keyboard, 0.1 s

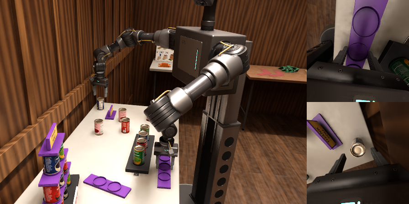R -346 635 1680, 0 100 0, -95 0 30, 75. L 95 735 1007, 0 100 0, -100 0 6, 59. Base. Camera 750, 2 37 93, 100 -6 0

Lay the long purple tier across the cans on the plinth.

L> a1 r11 x10
